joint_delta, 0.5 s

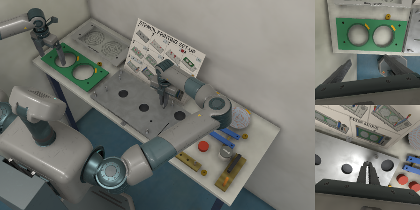R joints 99 35 -107 104 -86 77 -112, 596 -169 63, 0 0 -100, -2 -100 0, 9. L joints 101 70 -92 111 -84 96 -139, 521 439 159, 0 0 -100, 0 -100 0, 128. Torso joints 684. Base. Camera -203 -545 1339, 50 26 -83, 46 -89 0

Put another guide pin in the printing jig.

R488499496496489492500491 L500498500498500500499500 B500500500
